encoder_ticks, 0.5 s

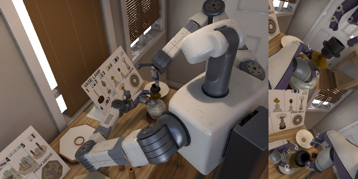R joints 112 28 -113 126 71 -92 131, 458 -111 275, -1 1 -100, 83 -55 -2, 47, tips 15 15 124, 24 77 125, 6 78 125, -10 41 63, -22 39 57. L joints 47 28 -75 86 132 -35 -7, 453 -93 158, -60 -73 -31, -77 64 0, 36, tips 14 -21 124, 24 -70 126, 6 -73 126, -10 -43 56, -22 -42 51. Torso joints 771. Base. Camera -247 485 1066, 62 -40 -67, -61 -79 -9
3327,2368,765,3483,2859,999,3533,47,15,15,124,24,77,125,6,78,125,-10,41,63,-22,39,57,2588,2369,1197,3024,3546,1647,1972,36,14,-21,124,24,-70,126,6,-73,126,-10,-43,56,-22,-42,51,771,0,0,2048

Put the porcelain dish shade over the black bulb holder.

3338,2547,764,3346,2958,1029,3395,46,15,16,124,24,78,125,6,78,125,-10,41,65,-21,39,59,2589,2370,1196,3026,3545,1650,1976,21,19,-47,117,22,-57,122,5,-60,122,-10,-43,56,-21,-41,51,770,0,0,2048
